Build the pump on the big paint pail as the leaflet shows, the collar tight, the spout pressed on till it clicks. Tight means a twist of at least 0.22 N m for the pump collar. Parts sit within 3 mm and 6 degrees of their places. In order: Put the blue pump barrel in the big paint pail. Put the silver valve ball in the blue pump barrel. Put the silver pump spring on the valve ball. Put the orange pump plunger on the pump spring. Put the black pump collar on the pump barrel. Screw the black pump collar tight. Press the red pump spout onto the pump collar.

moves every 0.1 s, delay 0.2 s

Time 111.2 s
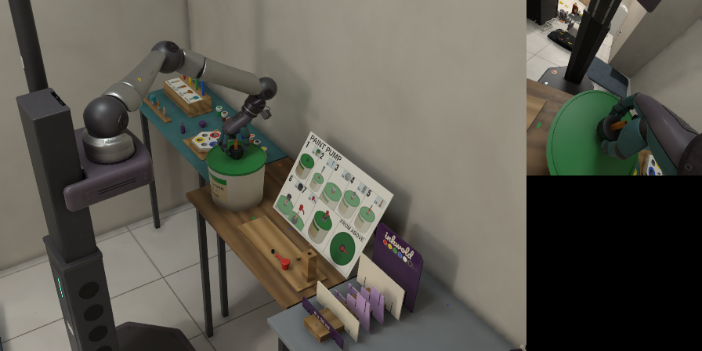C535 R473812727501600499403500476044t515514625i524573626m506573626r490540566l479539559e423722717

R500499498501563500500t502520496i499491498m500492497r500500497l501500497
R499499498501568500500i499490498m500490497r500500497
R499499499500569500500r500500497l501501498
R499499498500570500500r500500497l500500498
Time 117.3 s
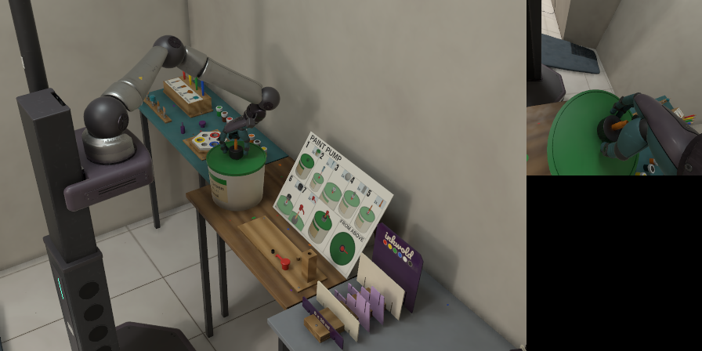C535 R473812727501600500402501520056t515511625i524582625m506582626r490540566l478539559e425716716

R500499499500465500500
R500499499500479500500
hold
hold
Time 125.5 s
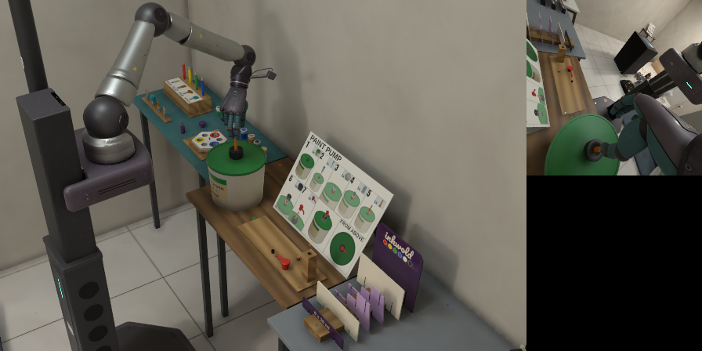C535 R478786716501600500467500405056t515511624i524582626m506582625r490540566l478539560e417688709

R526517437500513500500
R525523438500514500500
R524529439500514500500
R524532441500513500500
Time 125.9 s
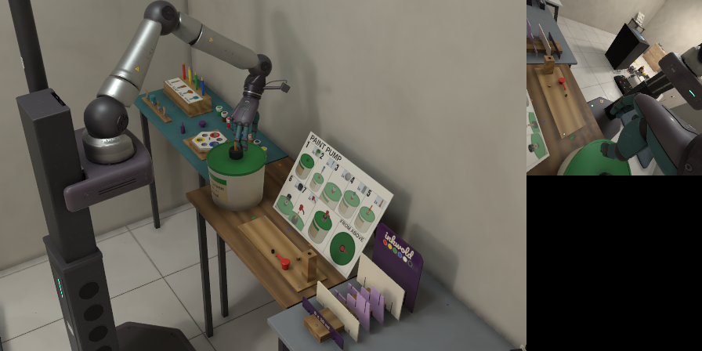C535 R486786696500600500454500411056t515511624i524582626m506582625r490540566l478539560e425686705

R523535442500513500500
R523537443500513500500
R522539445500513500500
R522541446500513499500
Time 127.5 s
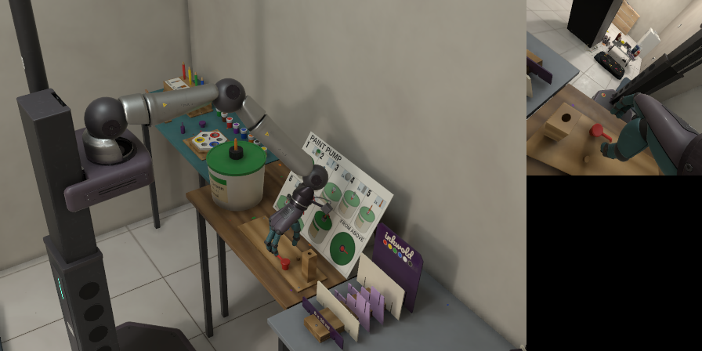C535 R513840632499600500415500448056t515511624i524582626m506582625r490540566l478539560e472731670

hold
hold
hold
hold
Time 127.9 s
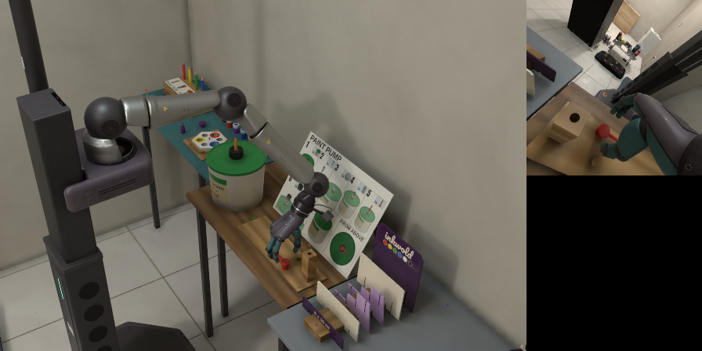C535 R514844631500600500415500448056t515511624i524582626m506582625r490540566l478539560e472735669

hold
hold
R499499500
R498499501
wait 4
R500503500t500505500i500495500m500495500
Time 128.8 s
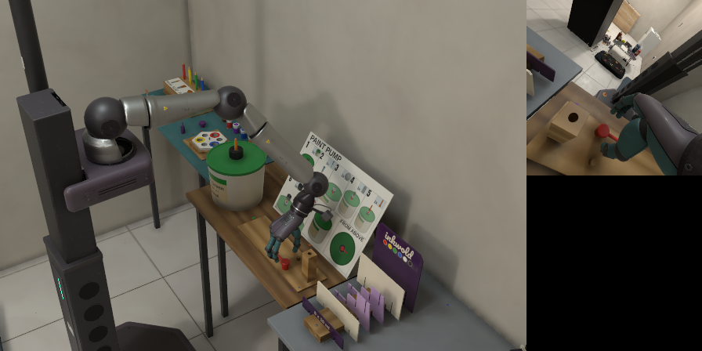C535 R513844631500600500415500448056t515511624i524582626m506582625r490540566l478539560e472735669

R500506500500500499500
R500513500t500505500i500495500m500495500
R500517500t500504500i500496500m500496500
R500517500t500503500l501500499
R499513499t501513498i499493499m500494498r500500498l501500498
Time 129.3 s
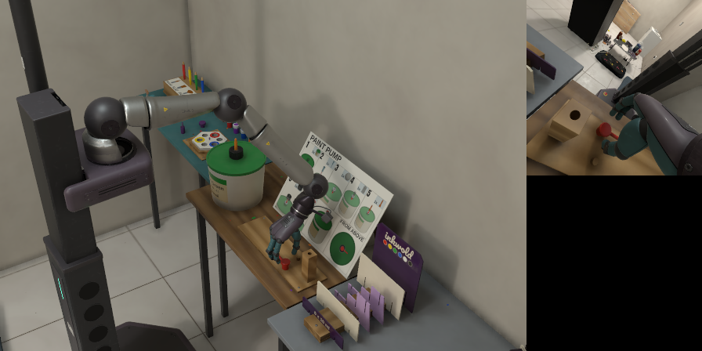C535 R514847631500600500415501448044t515517624i524576626m506576625r490540566l478539560e472737668

R499507499t500504499i500497499m500497499r500500499l501500500
Rt500498500i500501500m500501500r500500501l500500501
R499501500m500503501r500500501
hold
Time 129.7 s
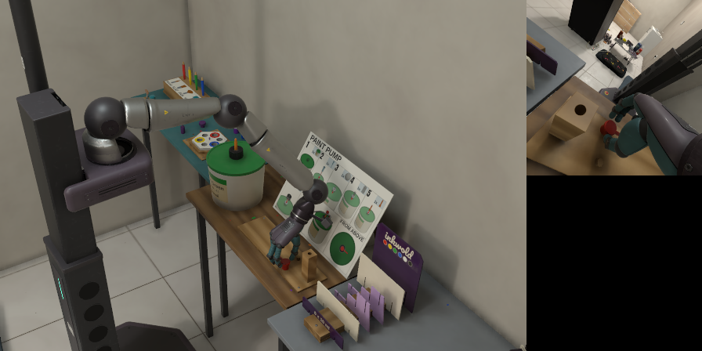C535 R514851631500600500415501448033t516524623i523571625m506572624r490540565l479539559e472740667

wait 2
Rt500505500i500495500m500495500
hold
Ri500495500m500495500
Rt500504500i500495500m500495500
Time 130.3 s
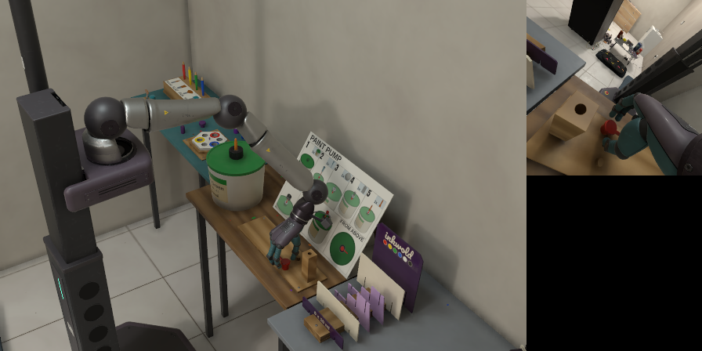C535 R514851631501600500415501448035t515521624i523572625m506572625r490540566l479539560e472741667

Ri500495500m500495500
Rt500503500i500495500m500495500
Rt500499500i500499500m500495500
Rt500501500i500499500m500499500
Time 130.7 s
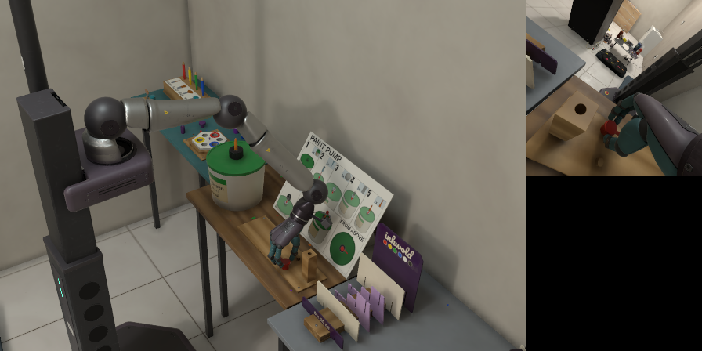C535 R514851631501600500415501448026t515525624i524567626m506566625r490540566l479539560e472741667

Rt501512497i499494498m500496498r500500499l500500499
Rt502521495i499490497m500493497r500500497l501500497
R499496500t502520494i499489497m500492496
R499491500t502520495i499489497m500491497r500500497l501501497
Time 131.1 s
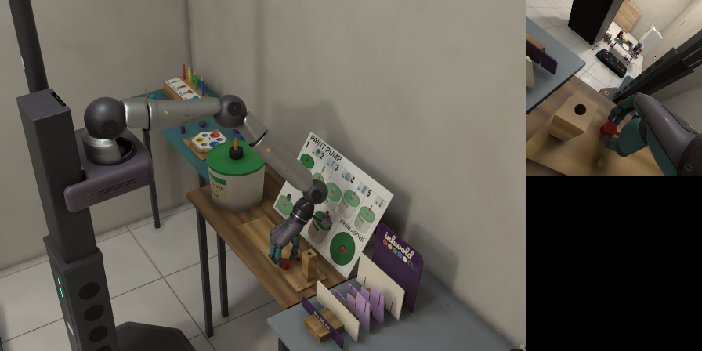C535 R514851631501600500415501448025t515525624i524565626m506564625r490540566l479539560e472741667

R498481503500498500500r500500497l501500497
R495470510500495500500i498488497m499491497r500500497l500500498
R490460521500486500500t502519494m499491496r500500497l500500498
R485455533500472500500
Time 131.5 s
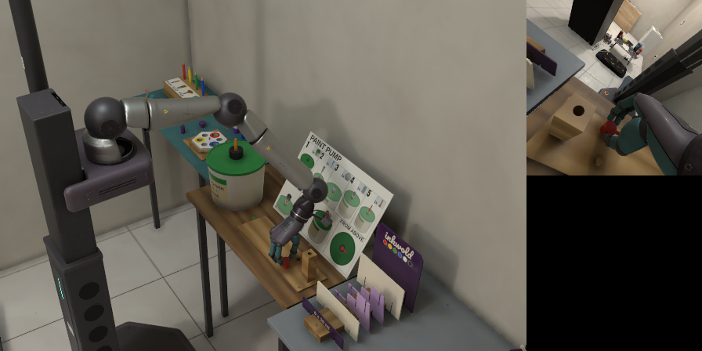C535 R513848632501600500415501447022t515527624i525565626m507564625r490540561l479539555e472736670

R481454542500460500500r500501497l500501498
R478455546499452500500t502521493i498488496m500491496l500501498
R477456548499448500500t502524492i497487495m500490496
R477458548499446500500t503526491i497485495m500488495r500501499l500501499
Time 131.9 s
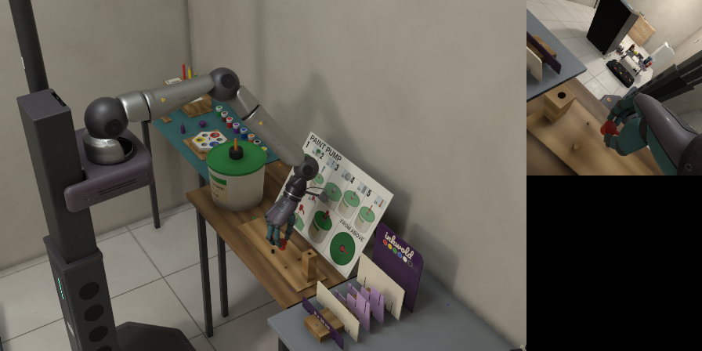C535 R510835641501600501431501428022t515527624i524565626m506563625r490540559l479540553e465723683

R477459549500445501500t503527490m499488495l500501499
R477461549500445501500r500501499
R477461550500445500500i498484495r499501499
R477462551500446500500
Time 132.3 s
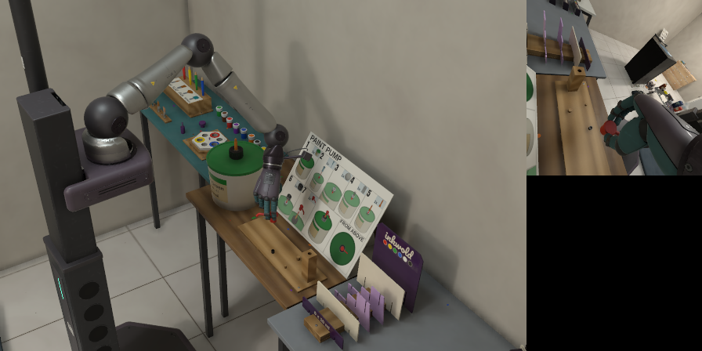C535 R503821657501600501484501401022t515527624i524565626m506563625r490541557l478541552e446706701

R477463551500446500500
R477463551500446500500
R477464551500445500500
R477465551500445500500
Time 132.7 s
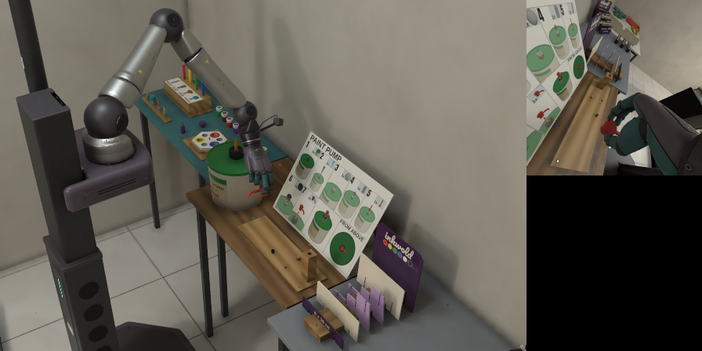C535 R496809674500600501544501410021t515528624i524565626m505563625r490542556l478542551e424690708

R476466552500446500500
R476466552500446499500
R476467553501446500500
R476468553501445500500
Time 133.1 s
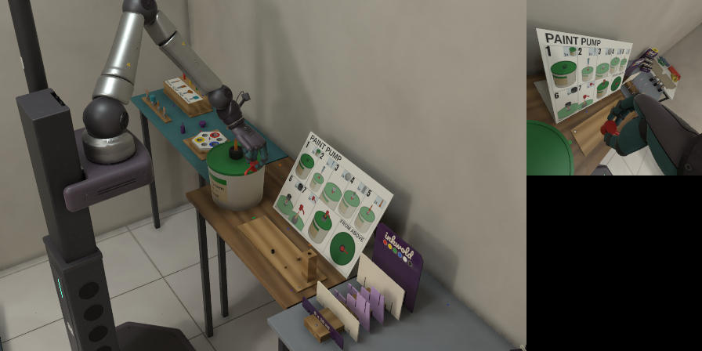C535 R489797691499600500588501453021t515528624i524565626m505563625r490542556l478542551e408677705

R476469554501447500500
R476471554501450500500
R477476551501459500500
R480484545501472500500
